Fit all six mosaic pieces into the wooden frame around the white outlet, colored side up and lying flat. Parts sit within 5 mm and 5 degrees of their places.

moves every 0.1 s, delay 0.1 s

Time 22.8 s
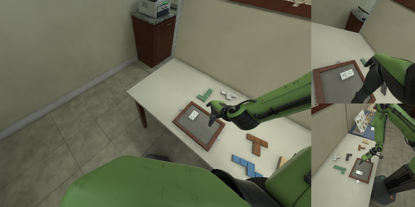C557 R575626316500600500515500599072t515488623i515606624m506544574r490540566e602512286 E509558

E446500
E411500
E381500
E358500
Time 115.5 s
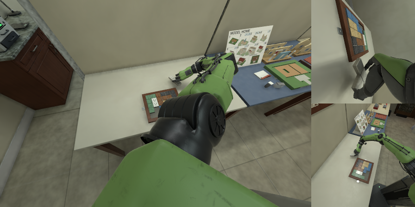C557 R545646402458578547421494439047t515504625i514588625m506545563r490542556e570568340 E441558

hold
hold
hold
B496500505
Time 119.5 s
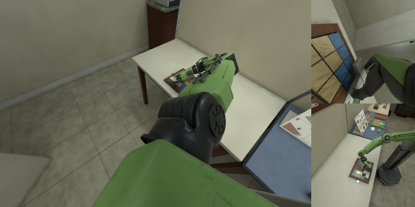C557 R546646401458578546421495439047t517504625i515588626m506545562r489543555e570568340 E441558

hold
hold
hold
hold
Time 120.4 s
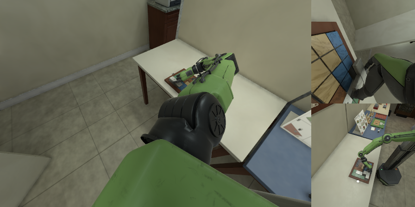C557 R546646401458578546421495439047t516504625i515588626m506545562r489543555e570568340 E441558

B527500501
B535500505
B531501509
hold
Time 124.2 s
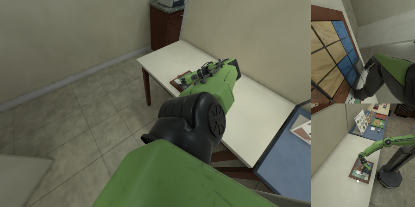C557 R556651398461576552420500440047t515504625i515588625m506545562r489543555e573571336 E441558

Rt501498500i500502500
Rt501497500i500503500
Ri500503500m500500501r500500501
Rt500499500i500503500m500499505r500498505
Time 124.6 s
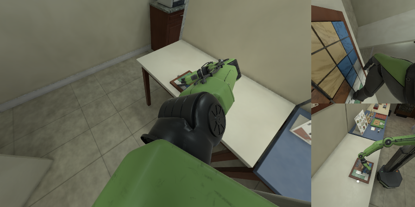C557 R556651398461576552420500440053t516500625i515592625m506545563r489543556e573571336 E441558

Ri500502500m500498507r500499505
Rt499499500m500499507r501499505
Ri500501500m500500506r501499505
Rm500501504r500499505
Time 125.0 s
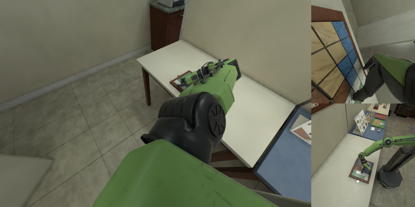C557 R556651398461576552420500440053t515500625i515593625m506543570r490541561e573571336 E441558

hold
Rm500500501
Rm500500501
hold
R502492502500498500500
R505479505499496500500
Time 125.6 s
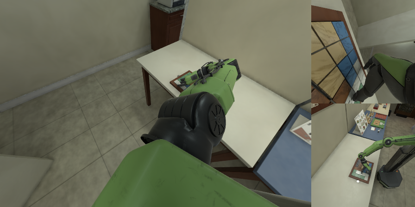C557 R556651398461576552420500440055t515499625i515594625m506544574r490541566e573571336 E441558

R515465506499492498500
R528455503499488494500
R533456497499487492500
R531467490498490493500
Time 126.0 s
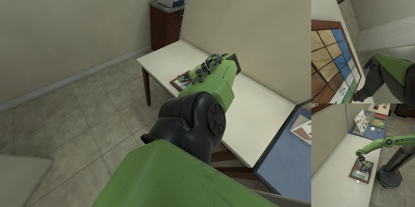C557 R562639400459578547427502432055t515499625i515594625m506544574r490541566e571566339 E441558

R522481489498494496500
R511492493498497498500
hold
hold
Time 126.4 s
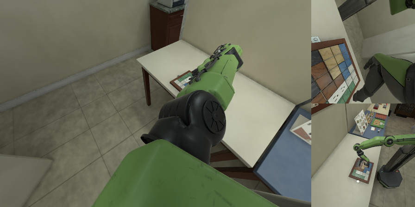C557 R571630397460582541434505425055t515499625i515594625m506544574r490541566e570563341 E441558

hold
hold
hold
hold
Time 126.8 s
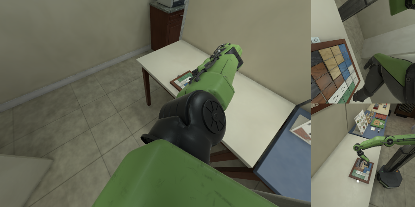C557 R571630396460582540435505425055t515499625i515594625m506544574r490541566e570563341 E441558

hold
hold
hold
hold
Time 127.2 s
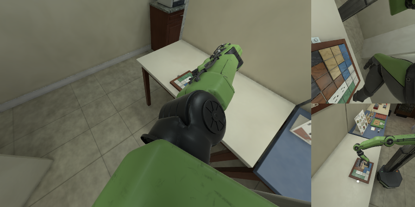C557 R571630396460582540435505425055t515499625i515594625m506544574r490541566e570563341 E441558

hold
hold
hold
hold
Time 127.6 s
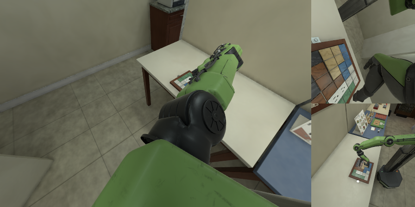C557 R571630396460582540435505425055t515499625i515594625m506544574r490541566e570563341 E441558

done
